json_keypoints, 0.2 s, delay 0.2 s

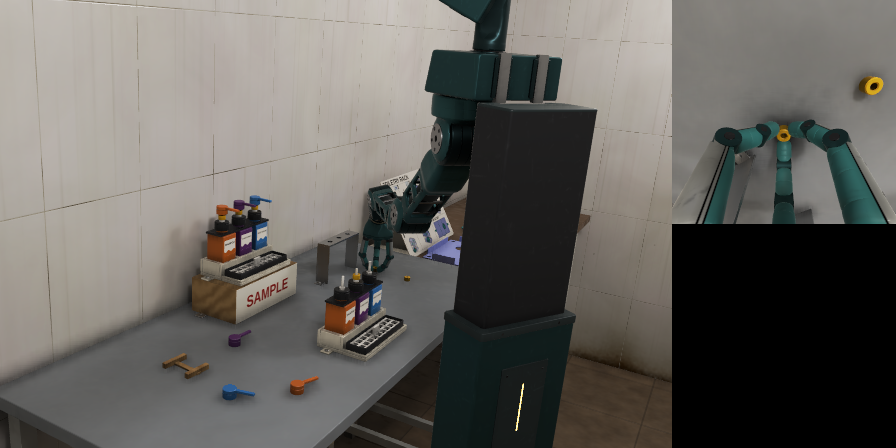R 636 -186 18, 0 0 -100, -83 56 0, 14, tips 0 -16 152, 13 7 153, -13 8 153. Base. Camera -993 894 702, 83 -48 -28, -48 -87 6
{"arm": {"points": [635.6, -186.4, 138.3, 649.6, -195.9, 18.3, 621.6, -177.0, 18.3], "thumb": [0.0, -15.5, 152.2], "index": [12.7, 7.3, 152.6], "middle": [-13.3, 7.7, 152.5]}, "base": [0.0, 0.0, 0.000]}

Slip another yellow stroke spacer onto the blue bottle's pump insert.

{"arm": {"points": [635.8, -186.6, 165.0, 644.1, -192.2, 45.0, 627.5, -181.0, 45.0], "thumb": [0.0, -12.7, 151.0], "index": [8.3, 4.7, 150.4], "middle": [-8.9, 5.0, 150.3]}, "base": [0.1, 0.0, 0.000]}
